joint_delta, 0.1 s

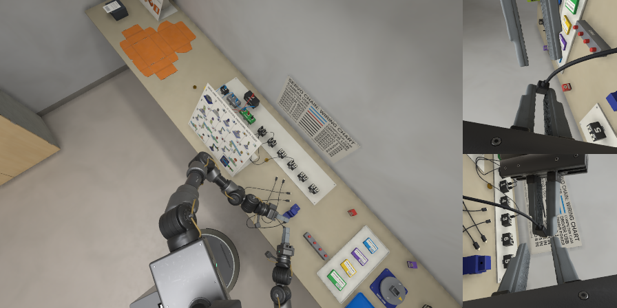R joints 30 26 -78 99 16 -7 -52, 505 41 1032, 59 80 -9, 8 6 99, 28. L joints 33 43 -79 108 17 -13 -62, 527 90 1037, 68 -70 -22, 6 35 -94, 12. Torso joints 929. Base. Camera 170 166 2284, 19 27 -94, 91 -42 6

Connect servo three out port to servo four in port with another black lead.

R455450487413546542476500 L439479517448571540535488 B500500500
